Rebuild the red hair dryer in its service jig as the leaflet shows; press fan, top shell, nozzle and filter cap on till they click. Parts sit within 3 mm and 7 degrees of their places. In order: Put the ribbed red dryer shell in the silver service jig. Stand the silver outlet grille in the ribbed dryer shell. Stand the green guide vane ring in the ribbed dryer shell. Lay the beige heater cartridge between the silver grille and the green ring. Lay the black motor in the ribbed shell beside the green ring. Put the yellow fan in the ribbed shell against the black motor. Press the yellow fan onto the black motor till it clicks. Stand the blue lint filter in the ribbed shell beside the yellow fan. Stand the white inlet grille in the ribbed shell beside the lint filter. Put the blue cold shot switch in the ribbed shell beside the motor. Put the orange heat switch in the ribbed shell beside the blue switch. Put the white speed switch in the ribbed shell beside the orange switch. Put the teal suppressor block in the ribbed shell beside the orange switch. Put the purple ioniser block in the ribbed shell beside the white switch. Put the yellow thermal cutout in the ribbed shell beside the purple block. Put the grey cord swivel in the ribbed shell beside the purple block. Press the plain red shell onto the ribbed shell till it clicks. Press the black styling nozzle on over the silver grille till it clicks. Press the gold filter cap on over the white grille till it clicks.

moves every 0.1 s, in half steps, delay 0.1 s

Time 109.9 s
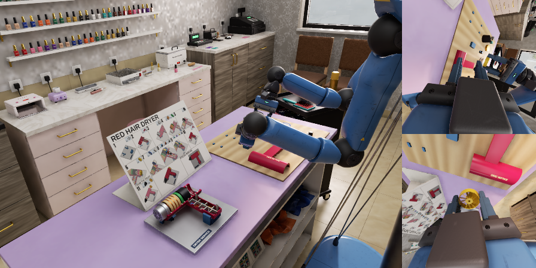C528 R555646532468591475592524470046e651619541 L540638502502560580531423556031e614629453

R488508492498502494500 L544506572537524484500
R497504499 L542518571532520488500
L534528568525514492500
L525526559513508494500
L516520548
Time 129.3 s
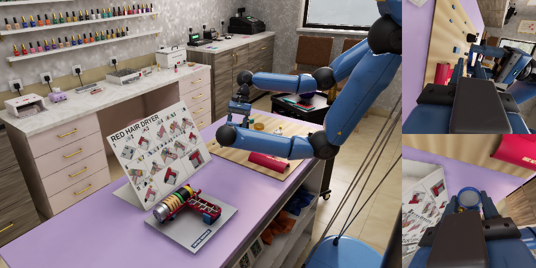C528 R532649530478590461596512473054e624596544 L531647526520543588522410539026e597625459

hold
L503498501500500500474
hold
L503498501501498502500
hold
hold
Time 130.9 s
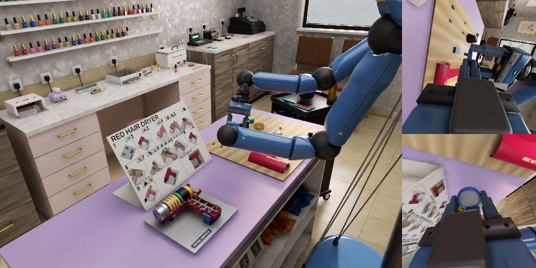C528 R532649530478590461595512473055e624597544 L531646526519543588522410539007e598625459

hold
hold
R500498500
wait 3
R506480508 L497492484
R512462519 L490482463
R533454540509492501500 L474468446493504514500
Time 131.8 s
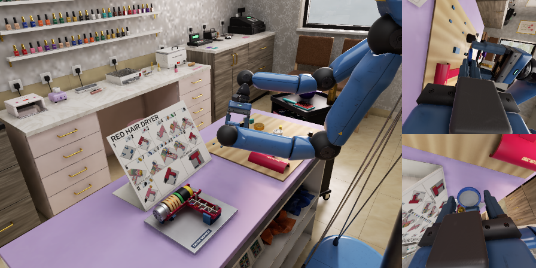C528 R532648531478590461596512473068e625597545 L531646525519543588522410539007e598625458

R557456561519482503500 L455460432480508528500
R575468579526476504500 L436470417462508534500
R587484591530472504500 L422486405449508533500
R592494598534468503500 L413496398439510531500
R594498597534468503500 L411504395436508528500
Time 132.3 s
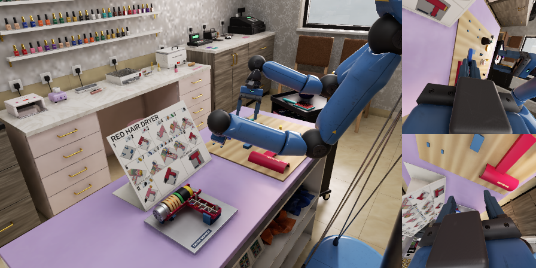C528 R548638549480595475598519492068e635607549 L517639504511567574543430557007e587621456

R592500598534468503500 L413508394435508526500
R593502599534468503500 L417510394435508521500
R593504599535468505500 L426514403440508517500
R592506598535468505500 L435516415448506511500
R592508598537468504500 L449520433459506505500
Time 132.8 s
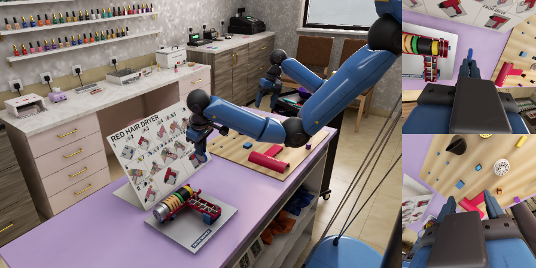C528 R573638575479598500594520527068e652618552 L494641476498597525559481578007e571610457

R592510598536468502500 L463526449467506499500
R590512598534470503500 L478530470481504495500
R588516597535470505500 L491528489491502495500
R584522590533470505500 L499522498
R577524582530474504500 L503514501
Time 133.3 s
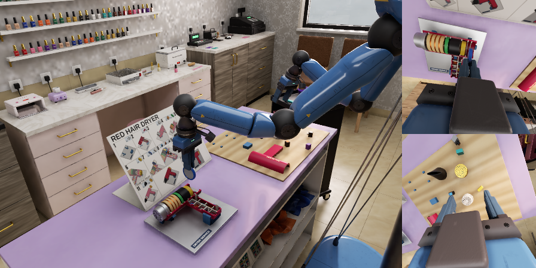C528 R598641602471593523581511558068e673626551 L485648464500600501563499578007e564604458

R557526562525480502500
R538526542518486501500 L500502500
R520522522
R508516508
R502508504502500499500
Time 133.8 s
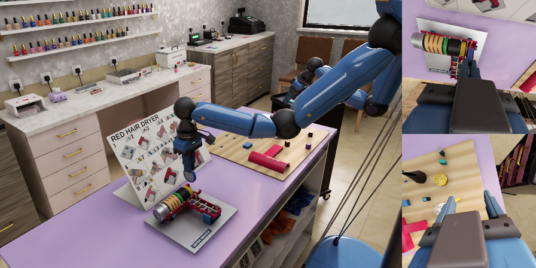C528 R612648616464587534570501572068e685629546 L486650465500600500563500578007e564605458

R501502502
hold
hold
hold
L499510498498500501500
L501524497
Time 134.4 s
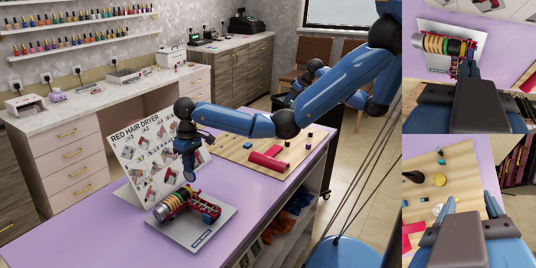C528 R612649617464587535570500572068e686629545 L486650465500600500563500578007e564605458

L501536497
L499542498
L500542500
L502536499
L500524500
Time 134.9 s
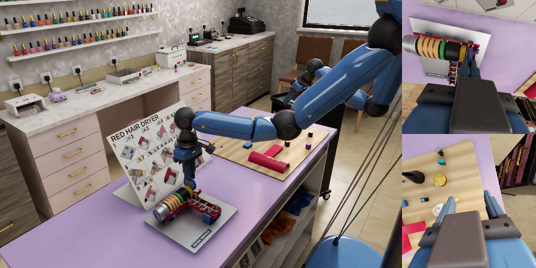C528 R612649617464587535570500572068e686629545 L485660464500600500563500578007e565606458

L500516500
L500512500
L500510500
L500504500
hold
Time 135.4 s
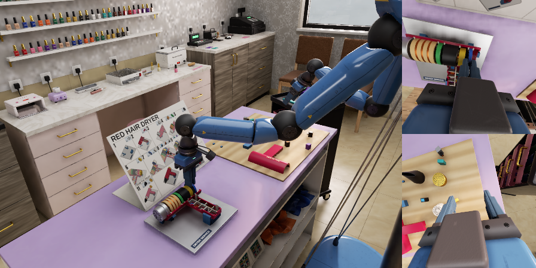C528 R612649617464587535570500572068e686629545 L485665464500600500563500578007e565606458

hold
L500498500500502500510
L500498500500502500506
hold
hold
hold
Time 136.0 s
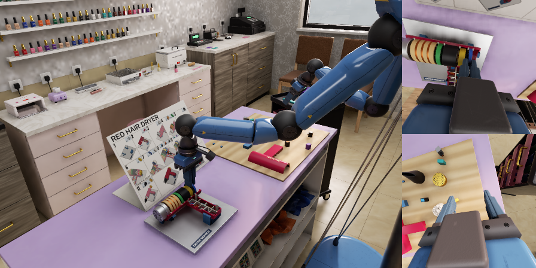C528 R612649617464587535570500572068e686629545 L485665464500600500563500577007e565606458

hold
hold
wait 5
L502496499
L502494499
L500496500
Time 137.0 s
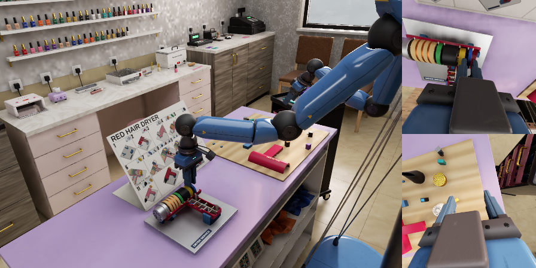C528 R612649617464587535570500572068e686629545 L486664464500600500563500577013e565606458

hold
hold
L509486511501500502540
L521474524503502503540
L544476546509506505540
L563480571511510506540
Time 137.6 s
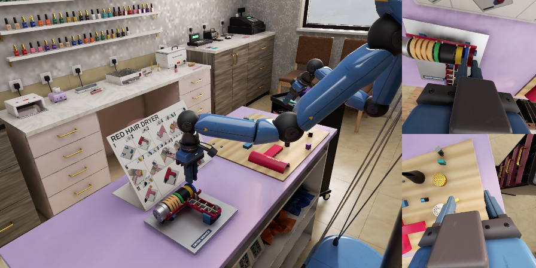C528 R612649617464587535570500572068e686629545 L487661467499600501564500577013e568608459

L577484587512512508540
L584486594515514509527
L588490597517514508500
L586492598517514508500
L585494596517514510500
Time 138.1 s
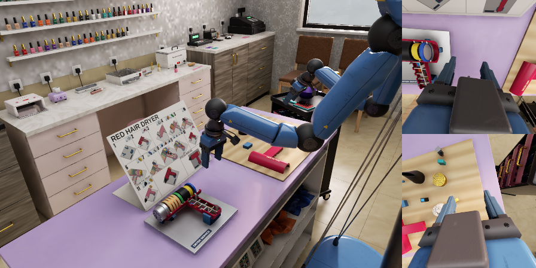C528 R612649617464587535570500572068e686629546 L508657490491599514572497569059e588621463

L588496597517514510500
L588496597517514508500
L586496598517514508500
L587498600517514510500
L588498597517514510500
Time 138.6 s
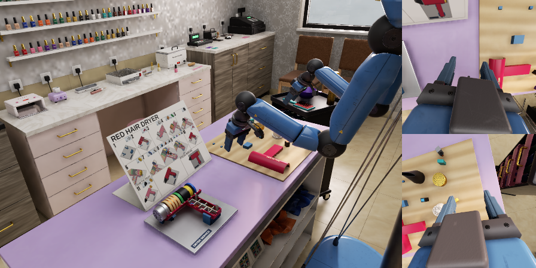C528 R612649617464587535570500572068e686629546 L531655516485594529581495559059e607627464

L588498597517514508500
L586500598517514508500
L586500598517514510500
L588502597517514510500
L588502597517514510500
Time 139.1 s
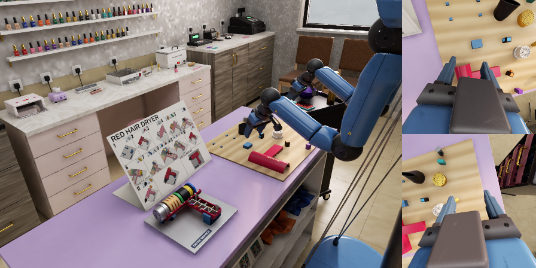C528 R612649617464587535570500572068e686629546 L555655543481587545588495547059e619629462

L588502599517514510500
L588504597515514509500
L584506594515514509500
L576508585515512509500
L569510575514510507500
